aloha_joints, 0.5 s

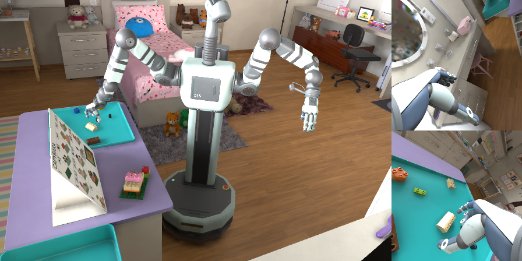R joints 148 26 -41 125 31 2 64, 226 -566 861, 0 -1 -100, -42 -91 1, 48, tips 13 -2 103, 12 80 103, 6 37 62, -8 34 55. L joints 154 3 -86 121 -71 -20 -37, 323 458 1041, 0 0 -100, -100 0 0, 81, tips 13 10 103, 18 -89 104, 3 -90 105, -11 -90 102. Torso joints 662. Base. Camera 1516 100 1688, -84 -8 -53, -14 99 6
[2.689, 0.056, -1.503, 2.116, -1.237, -0.352, -0.644, 1.00, 0.013, 0.010, 0.103, 0.018, -0.089, 0.104, 0.003, -0.090, 0.105, -0.011, -0.090, 0.102, 2.590, 0.462, -0.712, 2.183, 0.542, 0.026, 1.121, 0.59, 0.013, -0.002, 0.103, 0.012, 0.080, 0.103, 0.006, 0.037, 0.062, -0.008, 0.034, 0.055, 0.662, 0.000, 0.000, 0.000]

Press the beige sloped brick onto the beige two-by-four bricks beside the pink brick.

[2.688, 0.056, -1.502, 2.116, -1.236, -0.351, -0.644, 1.00, 0.013, 0.010, 0.103, 0.018, -0.089, 0.104, 0.003, -0.090, 0.105, -0.011, -0.090, 0.102, 2.522, 0.611, -0.783, 2.091, 0.503, 0.091, 1.103, 0.59, 0.013, -0.001, 0.103, 0.013, 0.080, 0.103, 0.006, 0.037, 0.063, -0.008, 0.034, 0.055, 0.662, 0.000, 0.000, 0.000]
